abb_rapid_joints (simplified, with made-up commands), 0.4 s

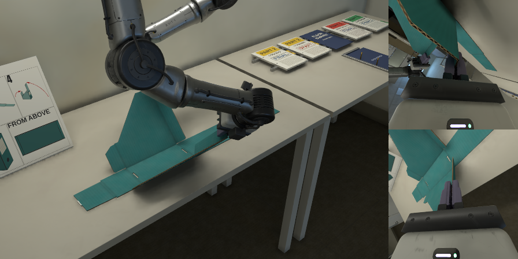R joints 19 16 -71 74 65 -86 -85, 216 -45 148, -67 13 -73, 56 73 -39, 2. L joints -13 15 -107 81 -59 -84 -34, -65 9 149, 66 -13 -74, -25 89 -38, 2. Torso joints 660. Base. Camera 745 -829 781, -52 65 -56, 78 63 0
T_ROB_R: MoveAbsJ [19.4,16.0,-70.6,74.1,65.4,-86.4,-84.8], v10, fine, tool0;
T_ROB_R: g_MoveTo 2.5;
T_ROB_L: MoveAbsJ [-12.9,14.9,-107.3,80.7,-59.2,-84.1,-33.8], v10, fine, tool0;
T_ROB_L: g_MoveTo 2.5;
Set_torso [660.3];
Set_base [0.0,0.0,0.0];

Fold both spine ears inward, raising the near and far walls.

T_ROB_R: MoveAbsJ [19.5,15.6,-70.4,73.2,65.5,-86.5,-84.0], v10, fine, tool0;
T_ROB_R: g_MoveTo 1.1;
T_ROB_L: MoveAbsJ [-13.2,14.9,-107.2,80.0,-59.7,-83.7,-31.7], v10, fine, tool0;
T_ROB_L: g_MoveTo 0.0;
